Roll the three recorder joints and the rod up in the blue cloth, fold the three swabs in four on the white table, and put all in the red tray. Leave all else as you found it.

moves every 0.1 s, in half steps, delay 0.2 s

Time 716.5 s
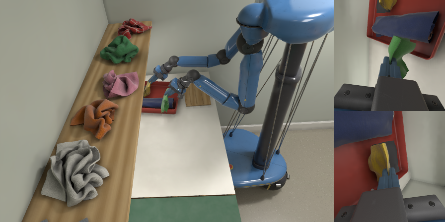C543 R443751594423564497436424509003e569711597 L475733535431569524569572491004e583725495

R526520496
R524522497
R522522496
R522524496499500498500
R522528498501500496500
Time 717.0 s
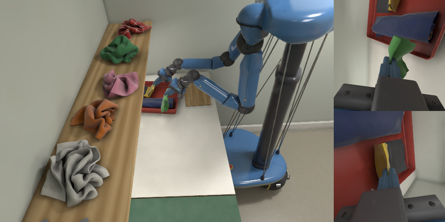C543 R450757593424565497435424509003e575715596 L475733535431569524569572491004e583725495

R522530498
R522532498499500496500
R522532498
R518528499499500496500
R514520498
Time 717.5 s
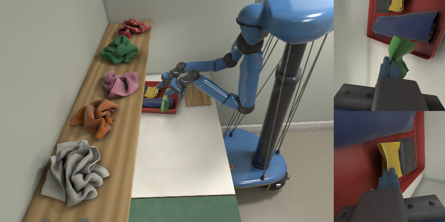C543 R457766592426567496433426509003e581717596 L475733535431569524569572491004e583725495

R510514499499500496500
hold
hold
hold
hold
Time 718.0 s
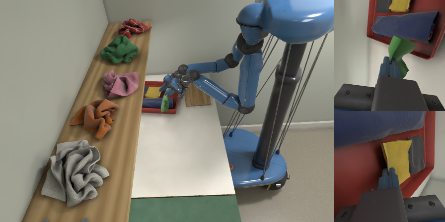C543 R460770592428569496431428510003e582718596 L475733535431569524569572491004e583725495

R500500500501500498510
R500502500501500496507
hold
R498504501499500496511
R498504501498500494500
R500502500498500494500
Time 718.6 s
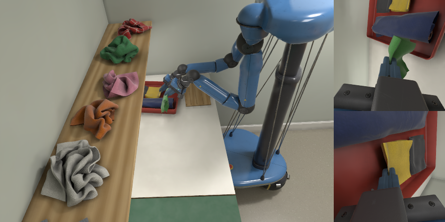C543 R460770592429570496430430510007e581717596 L475733535431569524569572491004e583725495

R506500498500500492500
R510498497499500490500
R516498497499500490500
R522500498499500488500
R524500497499500488500
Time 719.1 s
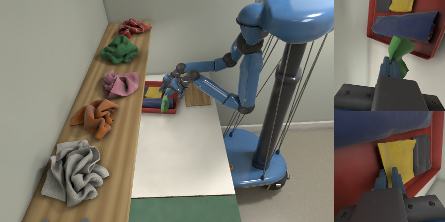C543 R461771592435576495424436511014e579717596 L475733535431569524569572491004e583725495

R524496497499500488500
R527486498499500488500
R527476500499500488500
R524472503499500488500
R520474503499500490500
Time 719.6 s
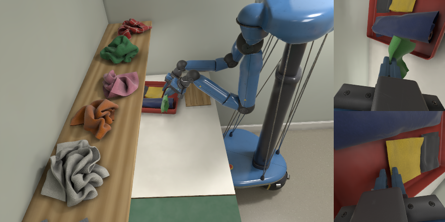C543 R468769591444582494418445512014e581717596 L475733535431569524569572491004e583725495

R511484501498500494500
hold
hold
hold
R506490505501504498506
R512480511503508495513
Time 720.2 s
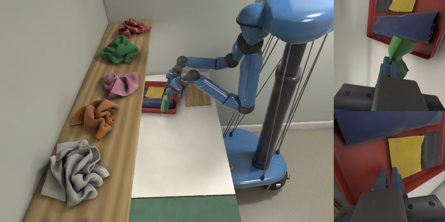C543 R471764591449586493414450512014e581718597 L475733535431569524569572491004e583725495

R518468518505508494500 L498498509
R524458526505508494519 L497498518499500498500
R530454533503510495500 L493500531
R534454538503510495515 L488500545
R536458537502508493500 L487498556499500498500
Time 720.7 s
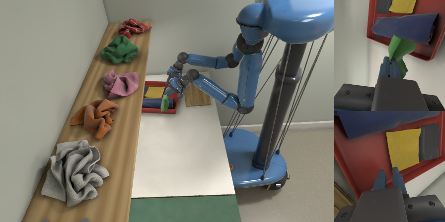C543 R475757595452588498413453516025e583718597 L474733537432569524569572491004e582725496

R537468539502508493504 L486498560
R540480543503510495500 L488500564499502498500
R543486546503510495504 L488500564
R549490552503510495500 L491498561499500498500
R552490558503510495504 L494498556
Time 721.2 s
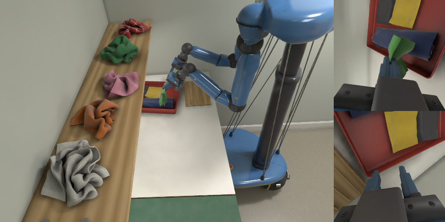C543 R485748606456590504413457523044e587720599 L471733552433570523570570490004e572725500

R555492559503510495500 L495498554501502498500
R555492559503510495504 L496500551501502498500
R549494554503510495500 L498502551499500498500
R541494546503508495504 L499504552
R531496535503508495500 L497506553
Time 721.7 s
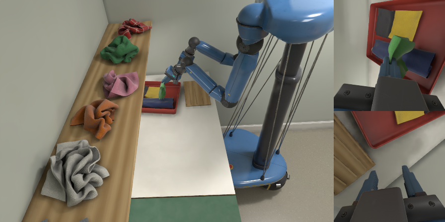C543 R501745623461592511414460531056e597723602 L469733570434572523572569490004e563724510

R521498523503510495500 L496506551
L498506549499500498500
L498504544
R500500500 L499504538501500498500
L501504531
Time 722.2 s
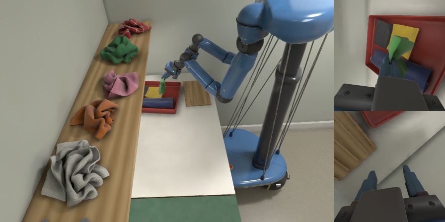C543 R508744630466593515415462536060e598723602 L468735584435572523572568490004e558721518

L500502523499502498500
L500502515
L500500506
hold
hold
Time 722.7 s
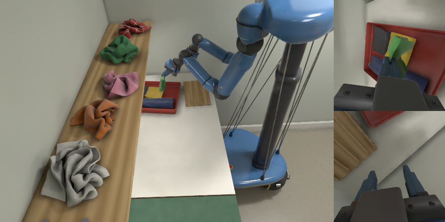C543 R508744630466593515415463536060e598723602 L468736590436573523573567489004e556720521

hold
hold
L490502503501498502500
L481506506501500504500
L469510507502500506500
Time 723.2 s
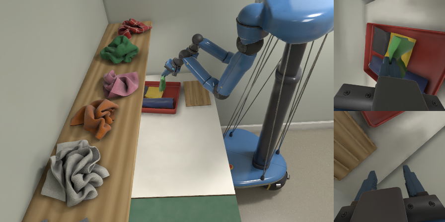C543 R508744630466593515415463536060e598723602 L468736591436573523573567489004e556720521

L461514509500500506500
L461514509500500506500
L467516508502500506500
L476520505502500506500
L485520505502500506500
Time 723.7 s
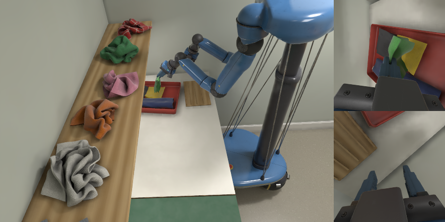C543 R508744630466593515415463536060e598723602 L458740593432569524569571490004e552718523

L490518503502500506500
L494518502
L502516499499500502500
L510510499
L520506498
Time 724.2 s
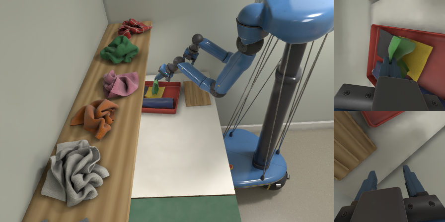C543 R508744630466593515415463536060e598723602 L455745594429567524567574491004e551718523

L529504498
L530506495
L528508496
L526510496499500498500
L524510497500500494500
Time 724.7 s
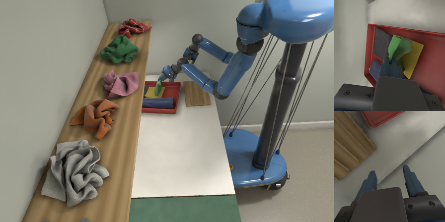C543 R508744630466593515415463536060e598723602 L461747593429566524566574491004e555720521

L524512497500500492500
L524514497498500494500
L522514498498500494500
L522514498500500492500
L522516498500500492500
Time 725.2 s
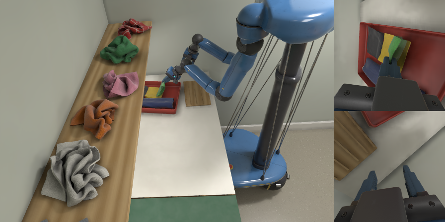C543 R508744630466593515415463536060e598723602 L468751592432570523570571490004e559721519

L522516496500500492500
L522518496499500488500
L522518498497500484500
L520520498497500484500
L520520498497500482500
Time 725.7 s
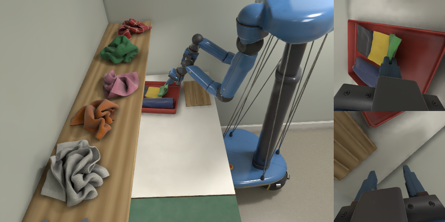C543 R508744630466593515415463536060e598723602 L474756591440576523576564490004e560722517

L522522496497500482500
L520522496499502482500
L518522497499502482500
L516518497497500482500
L516518497497500482500
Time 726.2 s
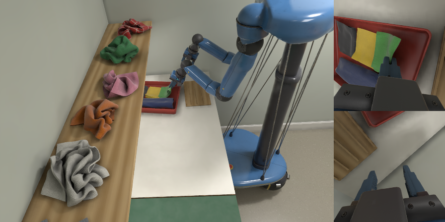C543 R508744630466593515415463536060e598723602 L480762591455587521587548488004e559721518

L512520499497500482500
L512520499497500482500
L510518499497500484500
L508514500499500484500
L506510498499500484500
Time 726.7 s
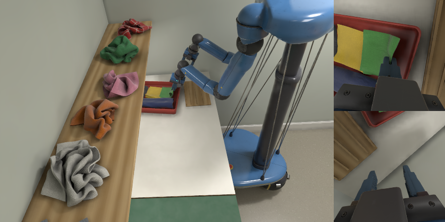C543 R508744630466593515415463536060e598723602 L483767590468593518593534487004e556720520

hold
hold
hold
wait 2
L500498500500500508500
L500496500501500518500
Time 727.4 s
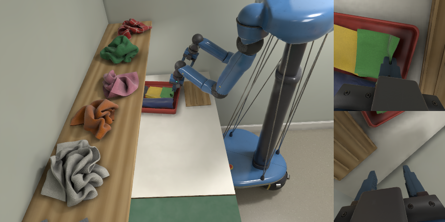C543 R508744630466593515415463536060e598723602 L484769590476596518596526486004e553719522

L498494501502500522500
L498490501505500524500
L498490501505500524500
L498492501502500522500
L498494501502500522500
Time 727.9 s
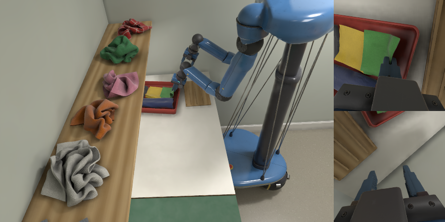C543 R508744630466593515415463536060e598723602 L484767590460589520589543487004e558721518

L498496501502500520510
L500496500502500514509
hold
hold
hold
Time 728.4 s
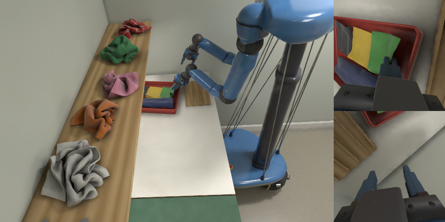C543 R508744630466593515415462536060e598723602 L483766590445581522581558489004e564723514

hold
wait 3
L502498499
L504494499
L510490497
L512484499
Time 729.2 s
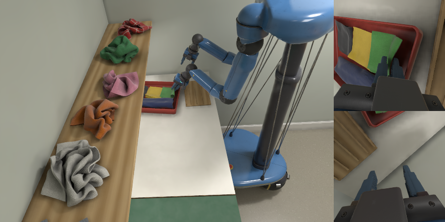C543 R508744630466593515415463536060e598723602 L484766590446581522581558489013e564723514

L512480499
L513480496500500500506
L517476493
L518470491500500500512
L521466486
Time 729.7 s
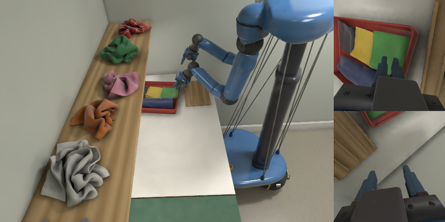C543 R508744630466593515415463536060e598723602 L487760589446581522581558489013e566724512

L520464484500500500507
L517470487
L512480492
L505490496
hold
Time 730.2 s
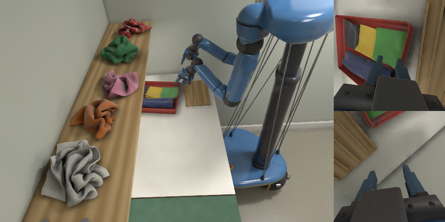C543 R508744630466593515415462536060e598723602 L492752586445581522581558489030e568724509

hold
R506498498501500502505 L506494492497502497507
R512496497501500502510 L511488482496504495515
R519494492501500502500 L518480470494506495500
R526492490501500502513 L525474459494506495522
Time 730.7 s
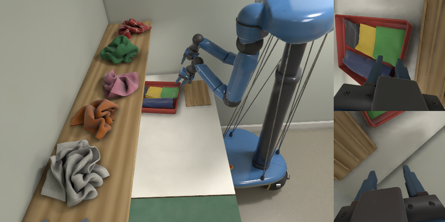C543 R508744630465592515415462536060e599723602 L493751584447582522582556487030e569725509

R536490487501500502500 L530472452494506495500
R539488484501500504505 L532470447494506495513
R541488484 L532474445496504495500
R544488485501500502505 L529480443496504495507
R542488486 L529486442495506497500
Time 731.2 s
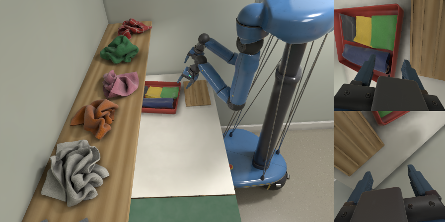C543 R518741626462591516416459536079e609725599 L502743570452586521583551479060e574725500

R539490484501500502505 L528488440495506497507
R533492486 L528490433495506497500
R530492489502500501505 L529490429495506497507
R523494493503500503500 L530492424495504497500
R513496496 L529494427495504497507
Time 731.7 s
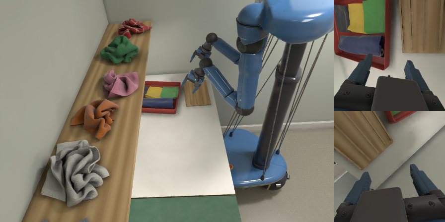C543 R528739622461591516417458535094e617726597 L509740554456587520583548473080e582725492

R506498498 L524494434495504497500
L521494444495506497506
L515496458496506499500
L509498474496504499500
L505500488
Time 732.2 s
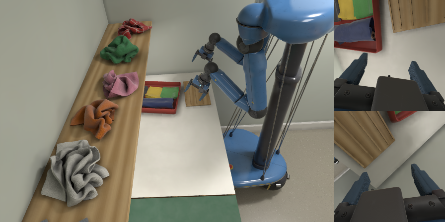C543 R530738621460590517417456535094e621725596 L516738535459589518583545466094e597722482

hold
L500500500
hold
hold
hold
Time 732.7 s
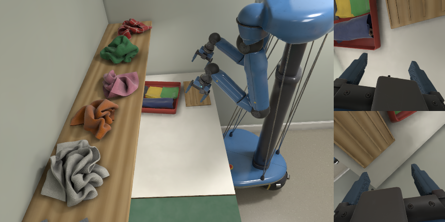C543 R530738622460590517417456535094e621725596 L517738534459590518583544465094e599721482

hold
hold
hold
hold
hold
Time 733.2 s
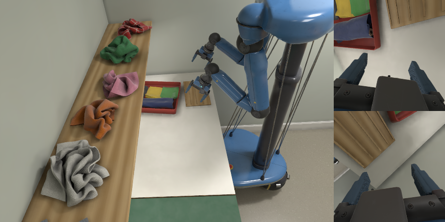C543 R530738622460590517417456535094e621725596 L517738534459590517583544465094e598721482

done
